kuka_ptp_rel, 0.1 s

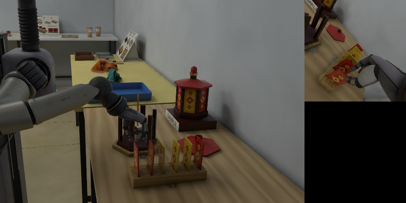R joints 128 105 61 128 -107 -63 23, 422 -319 156, 8 1 -100, 99 8 8, 11, tips 13 23 104, 13 55 106, 5 36 62, -8 34 55. Torso joints 731. Base. Camera 343 -1185 564, 13 94 -31, 99 -13 4

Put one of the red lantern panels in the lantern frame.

PTP_REL {A1 -0.47, A2 0.29, A3 -0.68, A4 0.07, A5 -0.73, A6 0.90, A7 0.03}
GRIP(10.4)
